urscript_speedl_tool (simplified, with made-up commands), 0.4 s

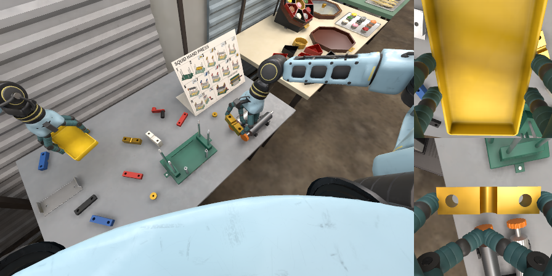R 126 509 340, -27 95 -17, -53 0 85, 83, tips 19 -45 131, 19 55 131, -19 5 125, -19 -5 125. L -500 509 270, 0 100 -1, 55 0 84, 83, tips 19 50 132, 19 -49 132, -19 -49 132, -19 50 132. Base. Camera 741, 0 88 47, 100 0 0

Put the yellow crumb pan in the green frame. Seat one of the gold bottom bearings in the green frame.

right: speedl(in_tool([-0.002, -0.002, -0.001, 0.00, 0.00, 0.00]), a=5)
right: rq_move(100)
right: set_thumb([0.000, 0.000, 0.000])
right: set_index([0.000, 0.000, 0.000])
right: set_middle([0.000, 0.000, 0.000])
right: set_ring([0.000, 0.000, 0.000])
left: speedl(in_tool([-0.002, 0.001, -0.001, 0.00, 0.00, 0.00]), a=5)
left: rq_move(99)
left: set_thumb([0.000, 0.000, 0.000])
left: set_index([0.000, 0.000, 0.000])
left: set_middle([0.000, 0.000, 0.000])
left: set_ring([0.000, 0.000, 0.000])
set_base([0.107, -0.068, 0.421])
